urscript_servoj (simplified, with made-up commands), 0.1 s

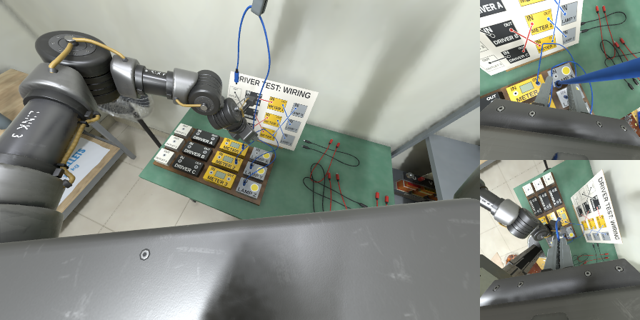R joints 143 14 -110 88 -69 46 -63, 517 -80 612, 16 21 -97, 80 -60 0, 3. L joints 92 6 -109 102 -43 -19 118, 505 -91 228, 26 -48 -84, -88 -47 0, 30. Torso joints 876. Base. Camera 117 -5 734, 48 -5 -87, -9 -100 0
right: servoj([2.5008, 0.2469, -1.9254, 1.5375, -1.2010, 0.8027, -1.0975])
right: rq_move(248)
left: servoj([1.6071, 0.0963, -1.8953, 1.7769, -0.7477, -0.3353, 2.0650])
left: rq_move(186)
set_torso([0.876])
set_base([0.000, 0.000, 0.0000])

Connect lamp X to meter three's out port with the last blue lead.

right: rq_move(254)
left: servoj([1.6073, 0.0963, -1.8952, 1.7779, -0.7481, -0.3355, 2.0658])
left: rq_move(255)
